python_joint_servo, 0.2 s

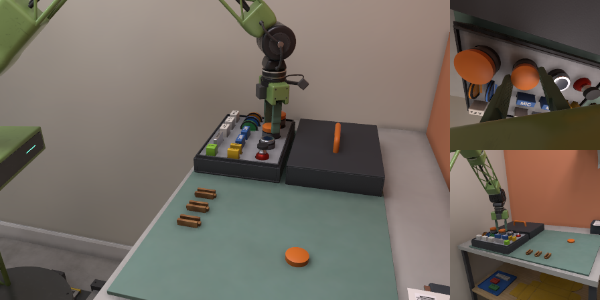R joints -10 43 94 0 43 -8, 898 145 897, 0 0 -100, 30 -95 0, 49. Torso joints 586. Base. Camera 834 -883 1332, -6 90 -44, 100 6 -1
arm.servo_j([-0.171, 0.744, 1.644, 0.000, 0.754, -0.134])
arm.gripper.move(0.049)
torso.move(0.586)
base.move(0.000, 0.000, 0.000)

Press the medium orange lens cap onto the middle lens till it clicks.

arm.servo_j([-0.171, 0.745, 1.642, 0.000, 0.755, -0.134])
arm.gripper.move(0.064)
